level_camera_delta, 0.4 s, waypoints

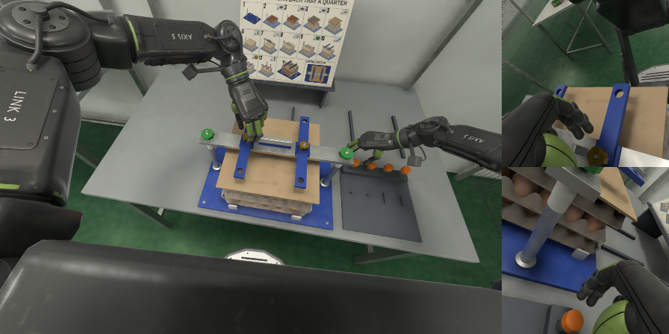R 389 600 386, -2 100 0, -87 -1 50, 38, tips 15 20 125, 24 73 126, 7 73 125, -10 40 66, -22 39 60. L -14 432 370, 0 100 0, -55 0 84, 38, tips 15 -20 125, 23 -73 125, 6 -74 125, -10 -40 66, -22 -39 60. Base. Camera 1412, 0 86 51, 100 0 0

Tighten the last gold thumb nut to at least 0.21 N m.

R500499500500500500501t500500500m500500500r500500500l500500500 L502514505500500500484t500490498i500503500m500503500r500500499l501500499 B500500500
